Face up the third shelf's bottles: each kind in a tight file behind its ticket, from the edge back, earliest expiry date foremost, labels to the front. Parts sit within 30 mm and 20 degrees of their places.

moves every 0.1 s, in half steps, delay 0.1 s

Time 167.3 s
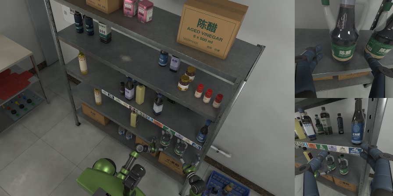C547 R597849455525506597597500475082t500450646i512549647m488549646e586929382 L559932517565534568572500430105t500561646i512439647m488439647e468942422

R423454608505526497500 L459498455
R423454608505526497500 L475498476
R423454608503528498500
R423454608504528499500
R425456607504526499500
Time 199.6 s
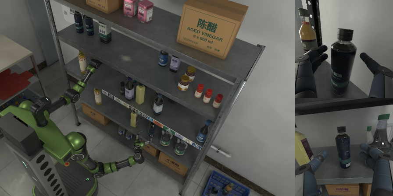C547 R529919531554500584584500446079t500451646i512547646m488547647e433940456 L419831711489500599599499511082t500550645i512451647m488452647e365869588

hold
hold
Lt500495500i500504500m500504500
Lm500505500
Lt500495500i500505500
Lt500495500i500505500m500505500
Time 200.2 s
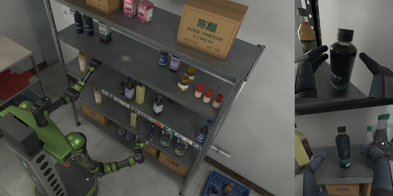C547 R529919531554500584584500446079t500451646i512547646m488547647e433940456 L419831712489500599599499511076t500547645i512454647m488454647e365867589

Lt500495500i500505500m500505500
Lt500495500i500505500m500505500
Lt500495500i500505500m500505500
Lt500495500i500505500m500505500
Lt500495500i500505500m500505500
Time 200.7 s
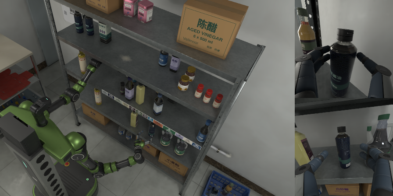C547 R529919531554500584584500446079t500451646i512547646m488547647e433940456 L419831712489500599599499511063t500540645i512460647m488460647e365867589

Lt500495500i500500499m500499500
Lt500499500i500501500m500501500
Lt500490498i500509499m500509499
Lt500480495i500519497m500519497
Lt500472491i500525494m500525494
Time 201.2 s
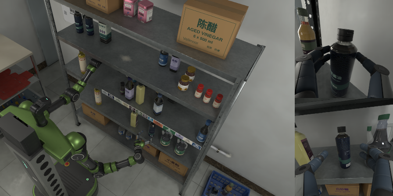C547 R529919532554500584584500446079t500451646i512547646m488547647e433940456 L419831712489500599599499511057t500536645i512462647m488462647e365867589

Li500524495
L498494497t500472491i500525494m500525494
L498488497t500473492
L498480497
L496470498
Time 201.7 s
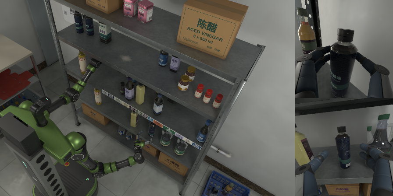C547 R529919532554500584584500446079t500451646i512547646m488547647e433940456 L419831712489500599599500511054t500534644i512463646m488463647e365867589

R499496498 L495466496
L495470496
L496480498
hold
hold
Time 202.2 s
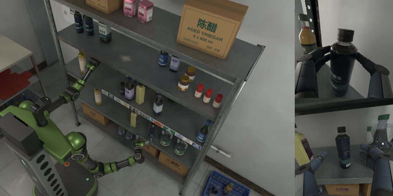C547 R529919532554500584584500446079t500451646i512547646m488547647e433940456 L419827712489500599599499511054t500534644i512463646m488463647e365864589

hold
hold
hold
hold
L497494495
